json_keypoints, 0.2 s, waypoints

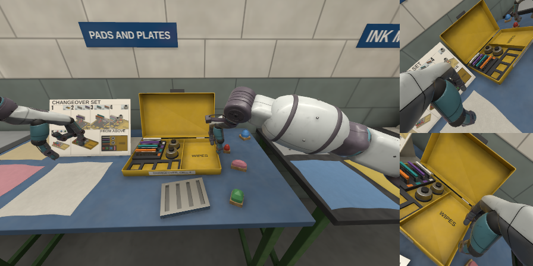R 763 -72 960, 1 1 -100, 98 22 1, 43, tips 22 26 153, 30 90 154, 6 90 154. L 652 470 1026, 1 0 -100, -94 35 -1, 39, tips 21 -17 153, 21 -99 155, 8 -54 93. Base. Camera 257 0 1302, 88 0 -48, 0 -100 0
{"right": {"points": [761.9, -73.5, 1080.0, 731.9, -79.4, 959.7, 793.8, -65.5, 960.4], "thumb": [21.5, 26.0, 153.1], "index": [29.6, 89.6, 154.5], "middle": [5.8, 90.0, 154.4]}, "left": {"points": [650.1, 470.0, 1145.8, 623.7, 480.3, 1025.5, 679.3, 459.6, 1026.1], "thumb": [21.3, -16.8, 153.0], "index": [21.1, -98.8, 154.7], "middle": [8.4, -54.2, 92.5]}, "base": [0.0, 0.0, 0.000]}

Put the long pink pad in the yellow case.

{"right": {"points": [753.8, -103.5, 1081.0, 723.2, -105.6, 960.8, 786.6, -101.7, 961.3], "thumb": [21.4, 26.5, 153.1], "index": [30.0, 89.7, 155.1], "middle": [5.8, 90.1, 155.0]}, "left": {"points": [650.2, 469.7, 1145.8, 623.6, 480.2, 1025.5, 679.5, 459.4, 1026.1], "thumb": [20.9, -16.6, 153.0], "index": [21.1, -99.0, 154.7], "middle": [8.4, -54.8, 92.4]}}
